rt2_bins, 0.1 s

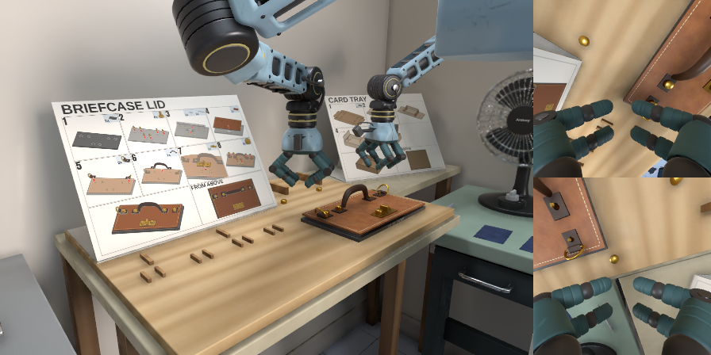R 381 -209 76, 0 0 -100, 96 -28 0, 22, tips 19 -19 109, 19 20 109, -19 20 109, -19 -19 109. L 382 99 89, 0 0 -100, -85 -52 0, 19, tips 19 18 109, 19 -18 109, -19 -18 109, -19 18 109. Base. Camera -135 660 314, 72 -64 -26, -67 -75 -1

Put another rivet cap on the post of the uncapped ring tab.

0 127 130 120 127 129 139 211 128 127 129 128 129 129 128 130 130 128 128 129 129 128 128 128 128 130 210 128 128 128 128 128 128 128 128 128 128 128 128 128 128 128
